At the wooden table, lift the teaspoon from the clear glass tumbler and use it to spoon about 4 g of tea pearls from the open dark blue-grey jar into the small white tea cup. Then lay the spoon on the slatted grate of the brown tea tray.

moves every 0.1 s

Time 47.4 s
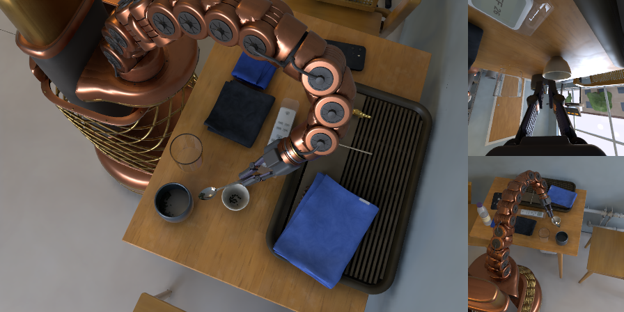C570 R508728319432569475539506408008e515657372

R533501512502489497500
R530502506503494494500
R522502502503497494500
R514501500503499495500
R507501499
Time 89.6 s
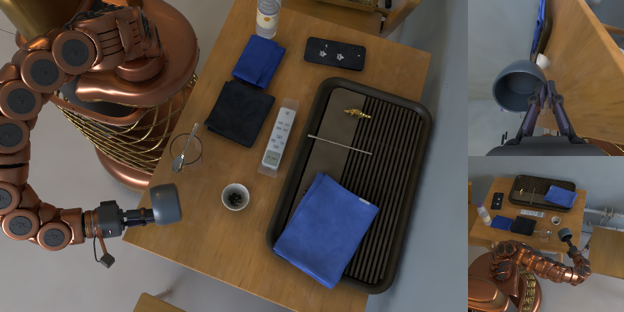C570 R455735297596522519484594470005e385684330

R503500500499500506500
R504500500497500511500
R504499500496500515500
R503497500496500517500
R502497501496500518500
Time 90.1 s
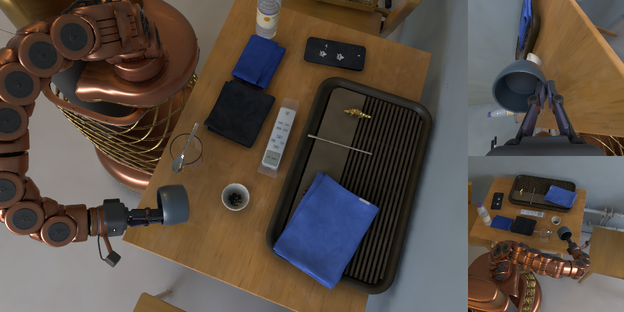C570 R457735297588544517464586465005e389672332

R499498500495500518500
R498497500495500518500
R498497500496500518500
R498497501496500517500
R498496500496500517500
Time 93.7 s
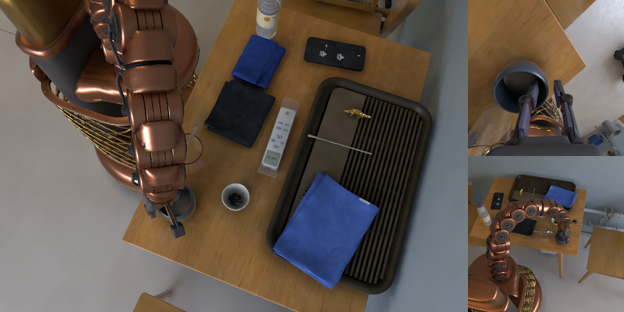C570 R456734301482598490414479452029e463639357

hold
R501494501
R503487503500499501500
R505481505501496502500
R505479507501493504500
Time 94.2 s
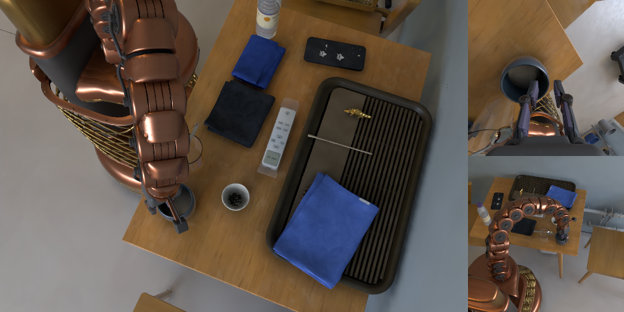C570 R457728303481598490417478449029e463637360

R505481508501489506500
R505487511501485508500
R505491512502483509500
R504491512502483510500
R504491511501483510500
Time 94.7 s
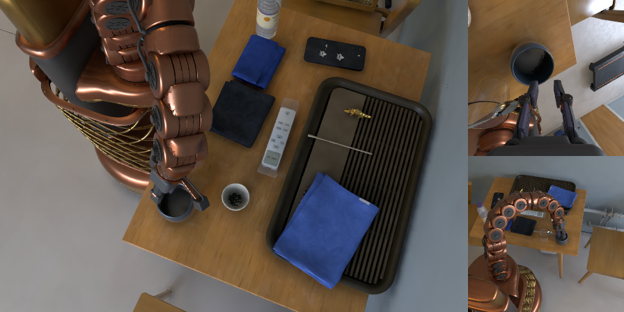C570 R459722308471594485436469430029e470635369

R504491512501483509500
R504492512502483509500
R504492512502484509500
R504491512502484510500
R505490511502483510500
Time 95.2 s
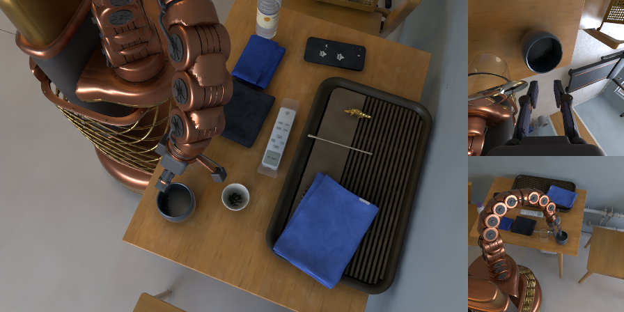C570 R462717315460588475471462412029e475634381

R505490511502483509500
R505491512501483509500
R505492512501483509500
R505492511502483509500
R504491511502483509500
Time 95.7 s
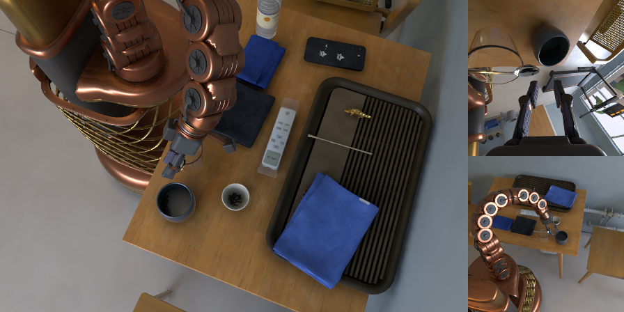C570 R464713321456582463507462408029e478633394

R505490511502483509500
R505491512501483509500e503502526
R505494513501484509500
R505498515502484510500
R507501515502483509500
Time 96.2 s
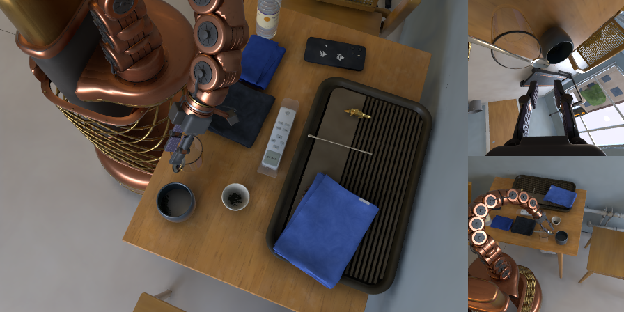C570 R467710329456575451542469415029e478634408

R508502517501483509500
R507503518502483509500
R508504518502483509500
R508505518502484509500
R507505518502484509500
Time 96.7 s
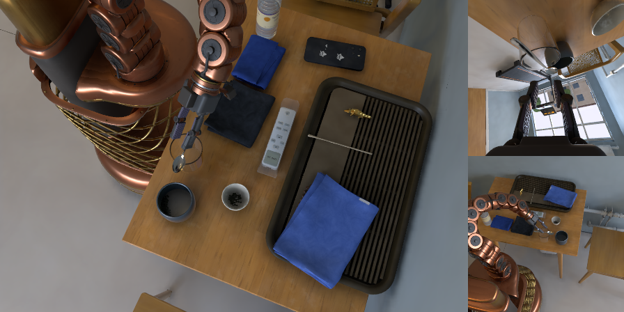C570 R470712337460570440568479430029e476637423

R508504517502483509497
R508504518502483509500
R507504518502484509500
R507503517502485508500
R507503515502485508500
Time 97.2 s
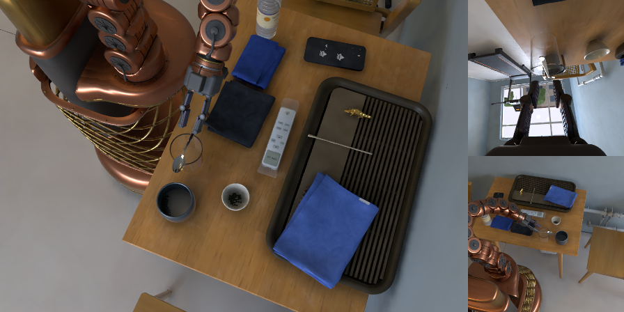C570 R475714347471565430590495457026e470639434

R505503511501489506500
R503501506501494503500
R502500503501497502500
R501500502
R501501501
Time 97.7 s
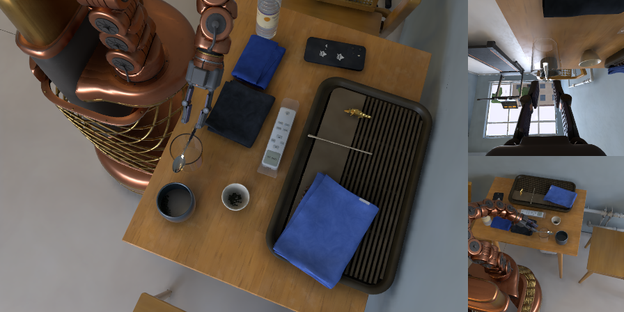C570 R476715350474564428594500466026e467639437

hold
R500500500
hold
hold
R500505499500499500500
R500512498
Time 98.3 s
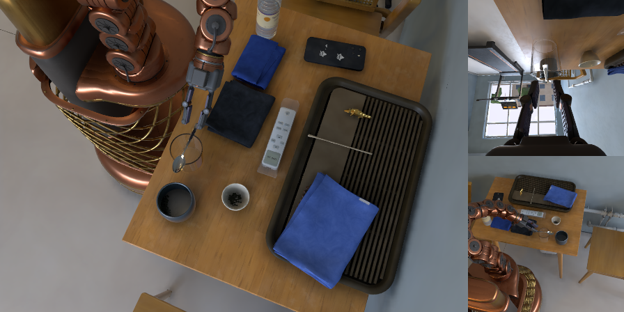C570 R476715350474564428594500466026e467640437

R499516498
R499516498
R499514499e506504493
R499510499e501495485
R499507500e497489479
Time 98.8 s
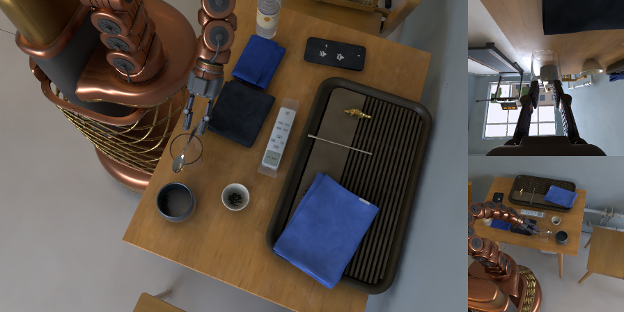C570 R476723349474564428594500466026e471642434

R500504499e495488478
R501502499e496492484
hold
hold
R500500500500500500474
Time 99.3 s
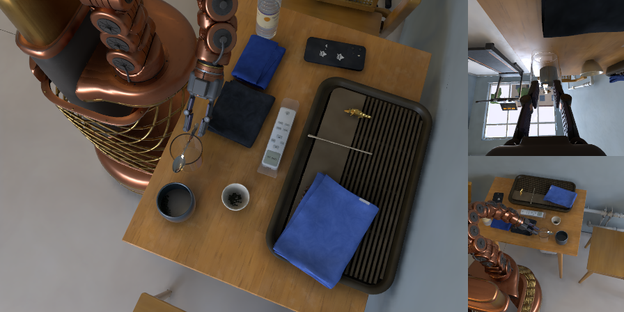C570 R476724349474564428594500467025e470639428

hold
hold
hold
hold
hold
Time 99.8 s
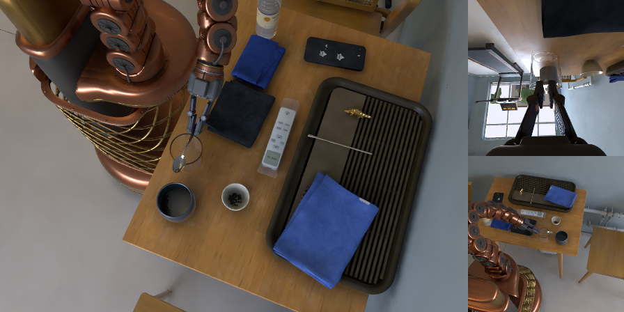C570 R476724349474564428594500467008e470639428

hold
hold
R500493500
R500485499500501500500
R502481495502504499500
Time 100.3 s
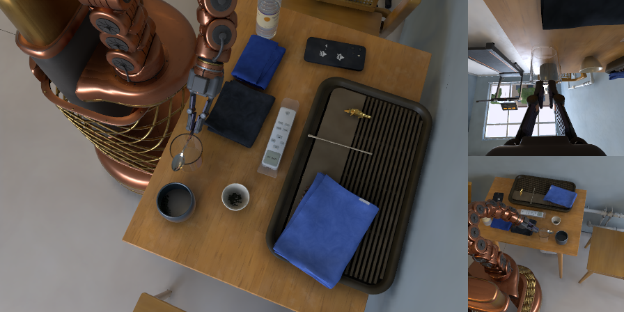C570 R476721349474564428594500466008e467637427

R505483491503507497500
R508487485505511495500
R510493481506514494500
R511496479506515493500
R511497480506514493500
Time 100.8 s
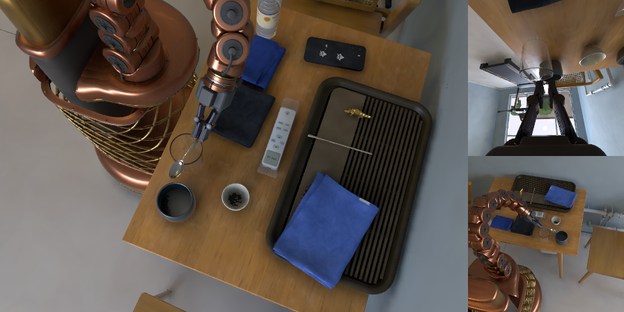C570 R480715341466574442585497447008e469629410

R511496480506514493500
R512497479507515493500
R511498479507515493500
R511496479506515493500
R511496480506515493500
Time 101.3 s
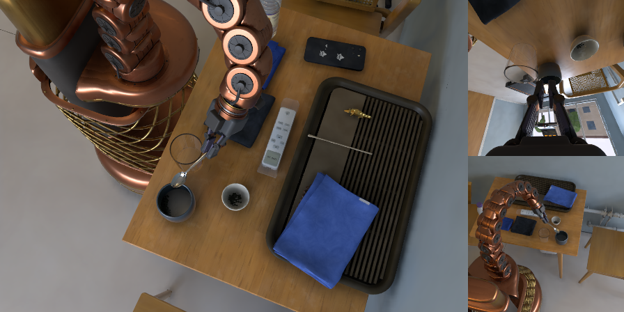C570 R486712331463585463566496425008e472627388

R512497480507515493500
R511497480507515493500
R512497479507515494500
R512496479506515494500
R511498480506515494500
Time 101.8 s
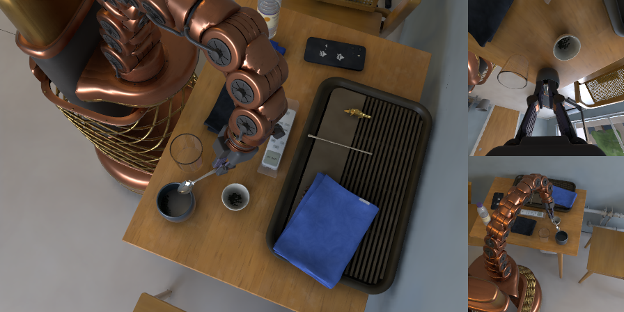C570 R493710319467594487540501408008e475630368

R510502482506513494500
R508506485505511495500
R506509491502507497500
R502509497
R500508501500500500500
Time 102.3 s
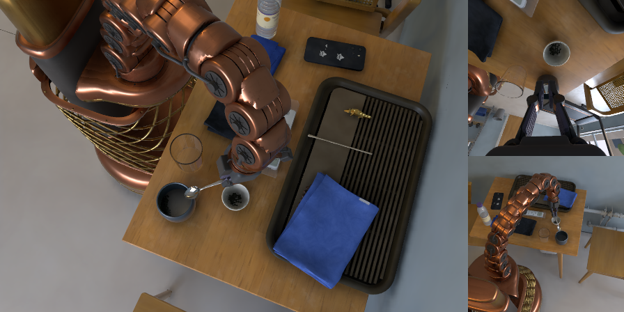C570 R496713314472596497528505404008e477635358

R500504500
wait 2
R500500500
hold
R499500500
R494501499500499498500
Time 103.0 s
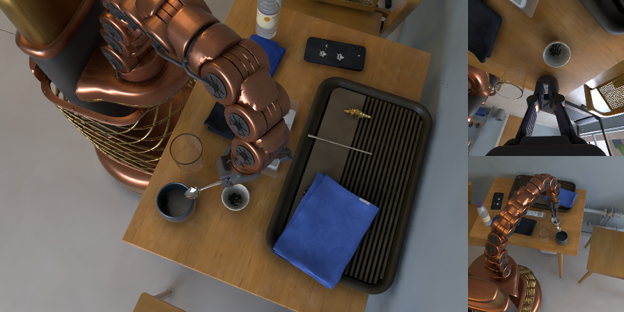C570 R496714314472596497528505404008e477635357

R488502498501499497500
R481501497501499495500
R476502496502498494500
R473506496503498492500
R475511495503498490500
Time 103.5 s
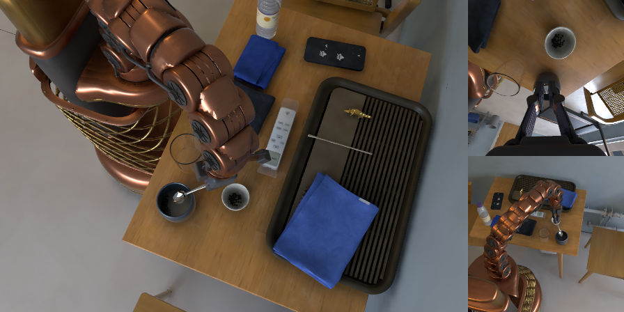C570 R486716312482598499531505405008e462633355

R481514496503499488500
R488516498503500489500
R494516498501500494500
R497514499500500499500
R499510500499500502500
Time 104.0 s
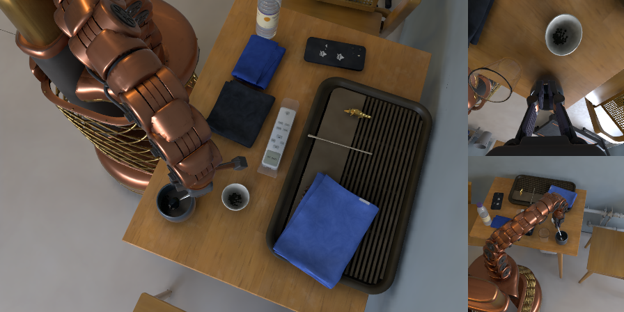C570 R480724311495600502533504406008e448637350

R499506499499500504500
R497502499
R494501499
R494500499
R495500499
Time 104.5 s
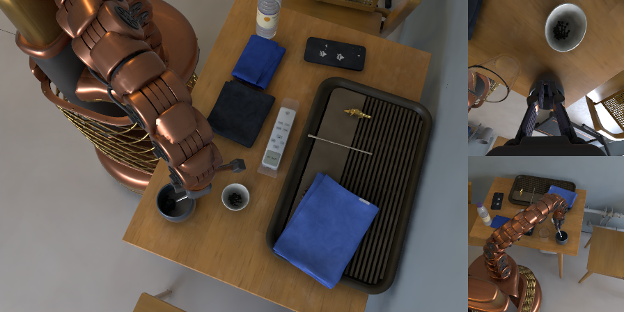C570 R478726310492600501532504405008e449637350

R497501499
R498501499
R501502500499500503500
R504503501498500506500
R507504502497500511500
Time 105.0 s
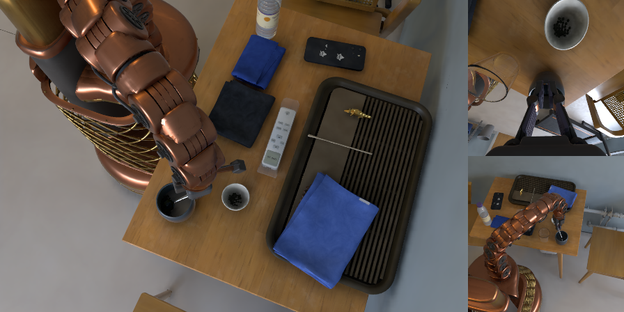C570 R478727310487599500532504405008e452637351

R508504502496500514500
R510502503495500516500
R509501503495500517500
R509502503495500517500
R510503503495500517500
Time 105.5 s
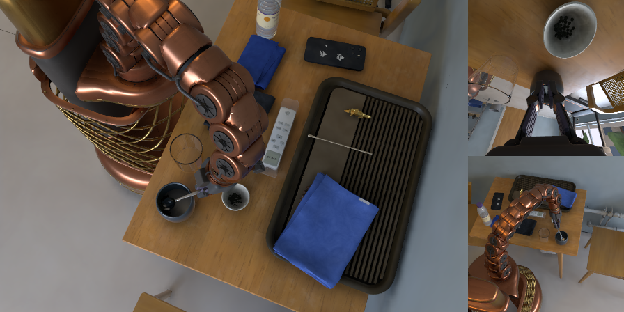C570 R482728311462592493531505405008e476640355

R511503503495500517500
R512503503495500517500
R511500503495500517500
R512499503495499516500
R519499506497496513500
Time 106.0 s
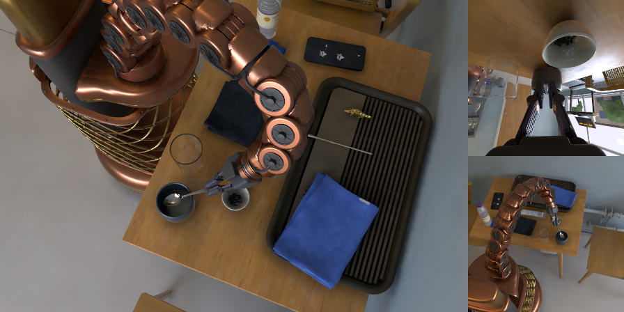C570 R488729313436576485529506405008e499650361

R529499510498493507500
R537500512499490503500
R541500514499489501500
R543500515500489500500
R542500514501489499500
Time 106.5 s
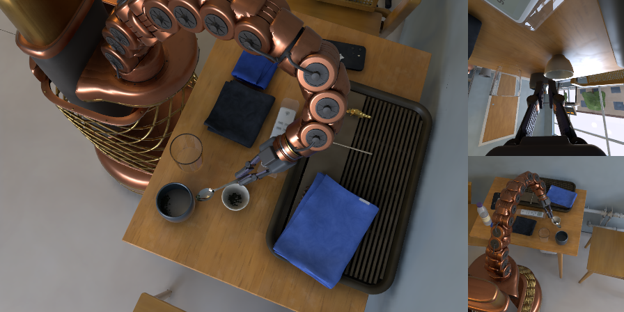C570 R508728320433568471545506411008e514655372

R538501510502492497500
R533502506503495494500
R523503502503497494500
R514501500502499495500
R507500499502500496500
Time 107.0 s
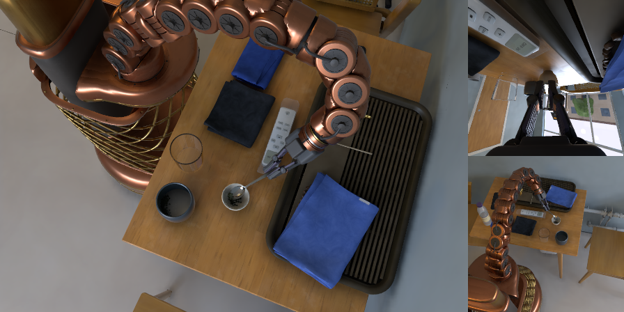C570 R523729323441574468553506415008e519657376

R504500500
hold
hold
hold
hold
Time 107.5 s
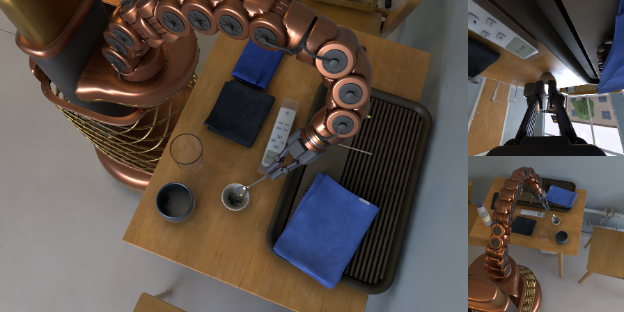C570 R524729323442576469553506415008e519657375

hold
R500499499497501496500
R500497498494502491500
R500494498490504485500
R500493497486506480500
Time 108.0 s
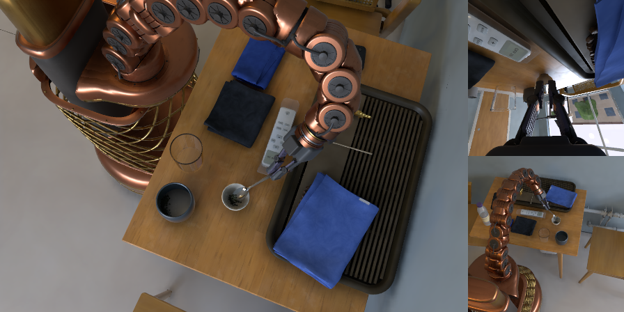C570 R524728323453580462549488414008e514652377

R499491496484507476500
R499490496483508474500
R498488497483510474500
R495487498483512475500
R493488499484513475500
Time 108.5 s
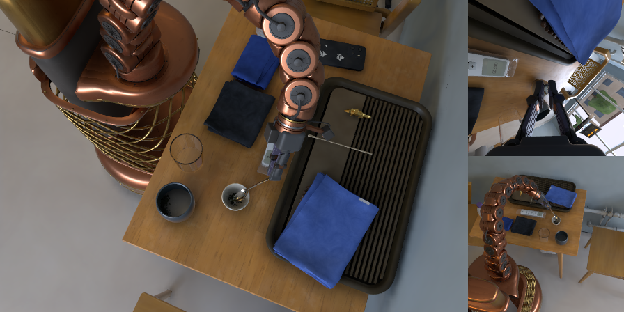C570 R523722321483580442517444419008e498641390

R493488499484514475500
R493489498485515476500
R492489498486516477500
R492491498488516479500
R493492499489515481500
